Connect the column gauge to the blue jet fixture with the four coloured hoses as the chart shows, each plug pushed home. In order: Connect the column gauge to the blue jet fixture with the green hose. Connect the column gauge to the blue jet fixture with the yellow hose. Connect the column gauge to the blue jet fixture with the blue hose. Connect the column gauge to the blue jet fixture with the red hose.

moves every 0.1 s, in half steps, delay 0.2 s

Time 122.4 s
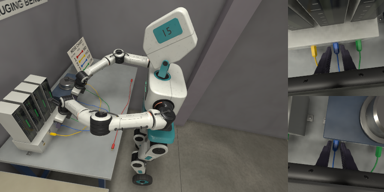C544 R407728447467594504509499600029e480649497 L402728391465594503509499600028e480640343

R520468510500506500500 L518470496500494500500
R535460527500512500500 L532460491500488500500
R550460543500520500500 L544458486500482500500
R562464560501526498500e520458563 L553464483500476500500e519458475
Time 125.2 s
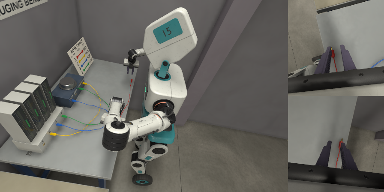C544 R507717545501594534600500497029e566654564 L487719364494594467402500518028e498622320

R515526514501506498500 L512528497e490538493
R504516505 L503516500e495526494
L500504500500500500500
R500500500 L500500500
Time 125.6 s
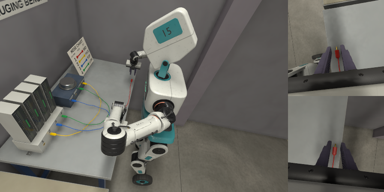C544 R512723550504594535599499489029e575657562 L492725363496594466401500511028e496629318

hold
R500502497 L500502503
R500512487499500502500 L502508511
R500524477 L503518520
R499536474499498502500 L502532524
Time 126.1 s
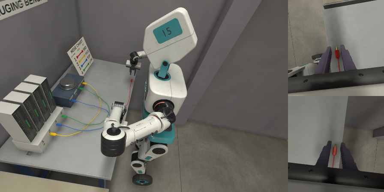C544 R512724550504594535599500490029e575656563 L492725363496594466401500510028e495630319

R498546476497496500500 L501542521
R499546484 L500542513
R499538494 L499538504
R500530497e485488503 L500530500
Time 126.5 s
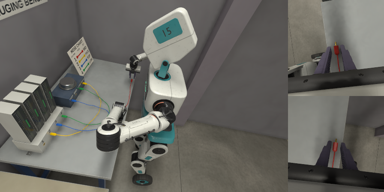C544 R511733545503594534600500491029e570654564 L492733368496594466401500510028e489635325

R501522498 L500522500
R500512500
hold
L500500500
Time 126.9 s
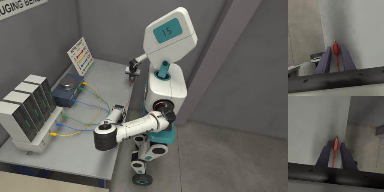C544 R512739544503594534600500491029e567653564 L492739368497594466401500510028e488638326

hold
R500498500500500500471 L500500500500500500471
hold
hold
hold
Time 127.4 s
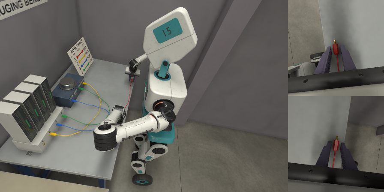C544 R512739544503594534600500491029e567653564 L492739368496594466401500510028e488638326

hold
hold
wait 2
R498484499 L500482500
R494464495500498500500 L496464499500504500500
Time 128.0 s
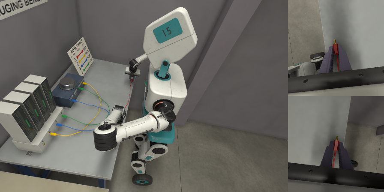C544 R512739544503594534600500491016e567653564 L492739368496594466401500511015e488638326

R484446485500492500500 L485446496500508500500
R471436473500484500500 L472438494500514500500e525454481
R453438459500476500500 L457440490500524500500
R438448446500470500500 L444448490498532499500
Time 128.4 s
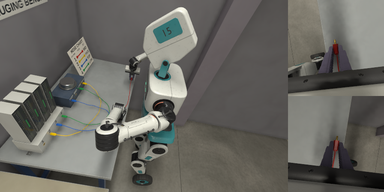C544 R510732543502594534600500494016e568653564 L490732368495594467401500514015e490634324

R430460439501466498500 L438460488498534499500
R429470438500464500500 L437470487500534500500
R428478435499464502500 L434478487499534502500
R428484435499466502500 L436484489499536502500
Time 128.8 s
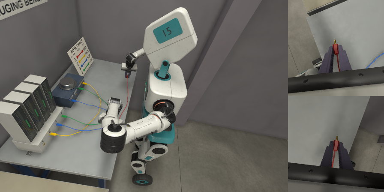C544 R497720532495594534599500516016e551649565 L479720366489594468406500535015e496627319

R430490437500466500500 L436488489502536501500e518498483
R428492435499464502500 L436492489502536501500e517498485
R430494434499464502500e428476465 L437496490499536502500
R430496437499464502500 L438498488499536502500
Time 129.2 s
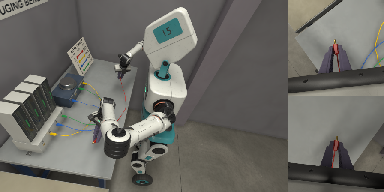C544 R480716516485594531590500544016e526642558 L463716363480594474421500561015e501626314

R430498437499464502500 L438500488500536500500
R430500434499464502500 L437500490500536500500
R430500434500464500500 L436500492502536501500
R428500435499464502500 L437502490502536501500
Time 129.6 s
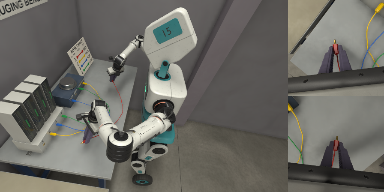C544 R464715502477594525574500567016e512639549 L450716360473594480440500580015e502628312

R430502434499464502500 L437502490499536502500
R431502435499464502500 L439502491499536502500e496504502
R428504435499464502500 L438504493502534501500e495504504
R428504435500464503500 L436506492502536501500
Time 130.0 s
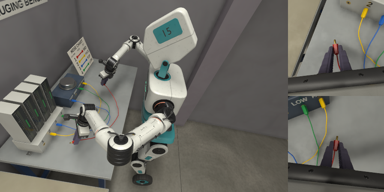C544 R451715489472594519556500583016e503639542 L437716358469594487461500592015e503630311

R428506435500464503500 L437508490499536502500
R428510435499464502500 L437510490499534502500
R429516438499466502500 L436516492500534503500
R433524446499470502500 L439524494500530503500
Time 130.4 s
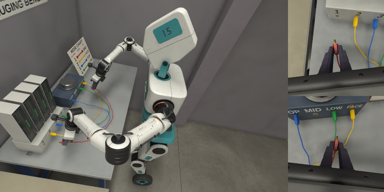C544 R433717472467594510528500596016e492641528 L422718356467594497490500600015e499633313

R447536467499482502500 L452536496500520500500
R461544488 L464544501
R470536503499498502500 L472536504499502502500
R476522505 L475520503
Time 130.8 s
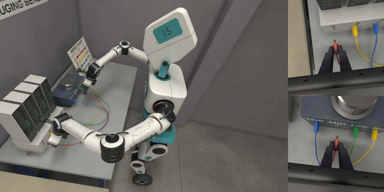C544 R420723463466594503510500599016e487646519 L410724355467594504509499600015e494639318

R486510502 L486508502
L496502499
hold
hold
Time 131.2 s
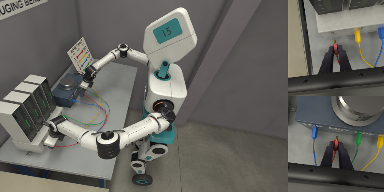C544 R416727463466594503510501600016e486648517 L406729356466594503509500600015e491641320

R493502502 L494498501
R486504502 L488498503
R484504501 L485498503
R487502500499500502500 L488500503
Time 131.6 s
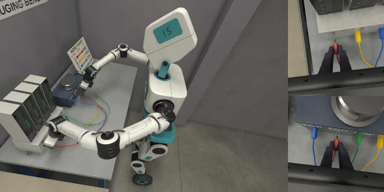C544 R415727463466594503510500600016e486648517 L405728355466594503509500600015e491641320

R489498502 L490500500
R489498502 L490500500
R490500500 L489500502
R490500503 L490500503
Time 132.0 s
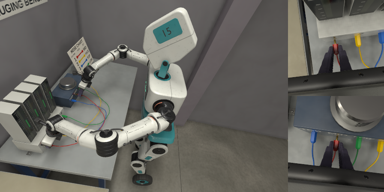C544 R412728464465594502510501600016e485649516 L402728356466594503509500600015e490642323

R493500502 L493498500
R493500502
hold
hold
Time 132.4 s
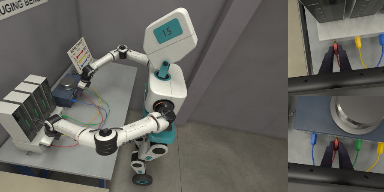C544 R411728463466594502510501600016e485649515 L401728356467594503509500600015e489642324

R488500503 L487498500
R482500504 L480500503
R479500504 L478500503
R474500505 L476500502
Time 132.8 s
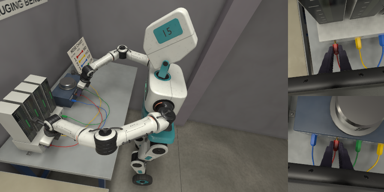C544 R410728463466594502510501600016e485649514 L400728356467594503510500600015e488643325

R472500504 L473500502
R475500503 L476500502
L479500501
hold
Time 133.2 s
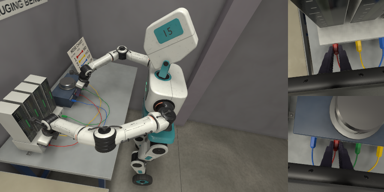C544 R409728464467595502510501600016e484650512 L399728356468595503509500600015e486644328

hold
R486500502 L487500500
R495500504 L496500499
R500500503 L500500500e507486490
R504500501 L506500499e506488492
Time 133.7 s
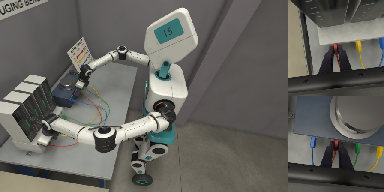C544 R409728464467594502510501600016e484650513 L399728356467594503509500600015e487643326

R504500501
hold
hold
R503500502501500498520 L503498500501500498520
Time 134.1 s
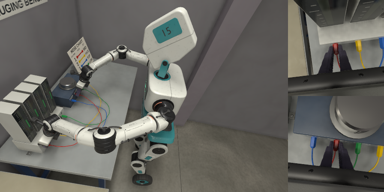C544 R409728464465594502510501600016e484649514 L399728356466594503509500600015e487642325

hold
R502500501 L503498500
R502500501500502500500
L500498500
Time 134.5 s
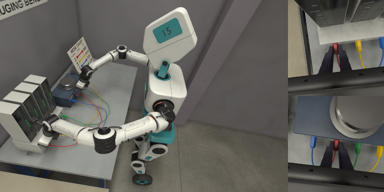C544 R409728464465594502509501600016e484649514 L399728356466594504509499600026e488642326

R500496500 L498498499
R507482500 L506484499
R517466501 L515466497
R529446502 L529446492
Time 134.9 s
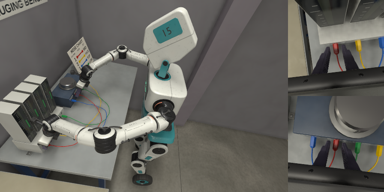C544 R409727464465594503510501599036e485648514 L399727356466594504509499600035e488641325

R539434505e515456529 L540434488
R555428507 L553428483
R568428509 L565428477
R574434511 L569434475
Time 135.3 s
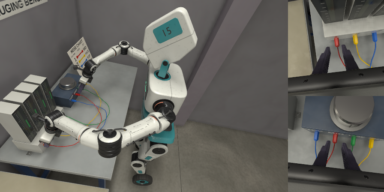C544 R416715464465594503510501599036e487642519 L406715354466594504509499600035e493636320

R572442512 L568442474
R564454511 L560454478
R554464508 L552464482
R540474508 L539474485e532492481
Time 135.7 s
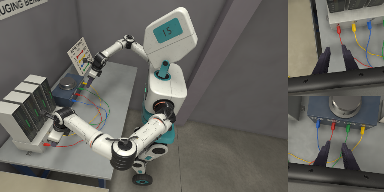C544 R434700467464593502510501599036e495633530 L422700348465594504509499600035e509630306

R529482505 L527482491
R516492502 L514492495
L504498498
hold
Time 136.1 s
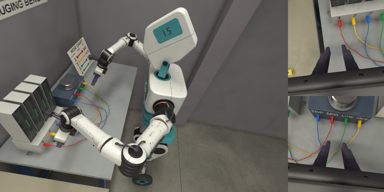C544 R440696468465594503510501599036e498631534 L428696346466594504509499600035e514629302

hold
hold
hold
hold
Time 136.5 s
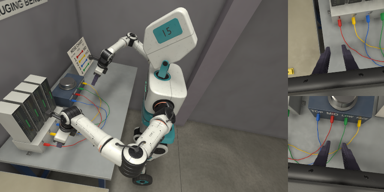C544 R440696468465594503510501599036e498631533 L428696346466594504509499600035e514629302

hold
hold
hold
hold
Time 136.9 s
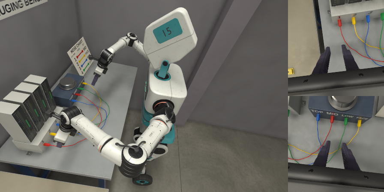C544 R440696468465594503510501599036e498631533 L428696346466594504509499600035e514629302

hold
hold
hold
hold
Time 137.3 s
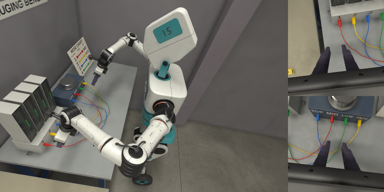C544 R440696468465594503510501599036e498631533 L428696346466594504509499600035e514629302

done
